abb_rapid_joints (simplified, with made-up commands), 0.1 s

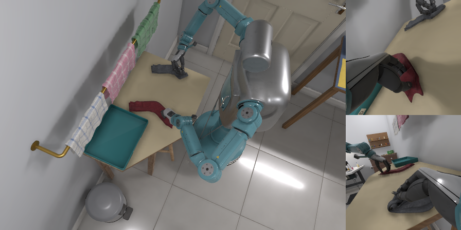R joints 102 51 -145 97 -146 -41 -91, 406 -151 832, -42 72 -56, 80 58 15, 0, tips 14 38 126, 21 50 126, 4 51 126. L joints 67 62 -84 125 44 -45 34, 436 171 819, 3 -3 -100, -75 66 -4, 31, tips 15 -26 124, 21 -73 125, 4 -71 125. Torso joints 258. Base. Camera 464 761 2213, -3 -41 -91, -99 -14 10
T_ROB_R: MoveAbsJ [101.6,50.6,-145.5,97.3,-145.8,-40.5,-91.0], v10, fine, tool0;
T_ROB_R: g_MoveTo 0.0;
T_ROB_R: Set_thumb [14.1,37.9,125.6];
T_ROB_R: Set_index [21.3,50.4,125.6];
T_ROB_R: Set_middle [4.1,50.9,125.8];
T_ROB_L: MoveAbsJ [67.2,61.8,-84.1,125.3,43.5,-45.4,33.6], v10, fine, tool0;
T_ROB_L: g_MoveTo 30.7;
T_ROB_L: Set_thumb [15.2,-26.3,124.3];
T_ROB_L: Set_index [21.4,-72.9,124.8];
T_ROB_L: Set_middle [4.3,-71.2,124.7];
Set_torso [257.6];
Set_base [0.0,0.0,0.0];

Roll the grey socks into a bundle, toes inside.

T_ROB_R: MoveAbsJ [101.7,50.6,-145.5,97.4,-145.8,-40.5,-91.1], v10, fine, tool0;
T_ROB_R: Set_thumb [16.4,57.0,118.7];
T_ROB_R: Set_index [20.0,39.9,122.0];
T_ROB_R: Set_middle [4.5,46.4,123.3];
T_ROB_L: MoveAbsJ [67.5,61.7,-84.0,125.7,43.9,-45.9,33.6], v20, fine, tool0;
T_ROB_L: Set_thumb [15.2,-26.0,124.4];
T_ROB_L: Set_index [21.4,-73.0,124.8];
T_ROB_L: Set_middle [4.3,-71.1,124.8];
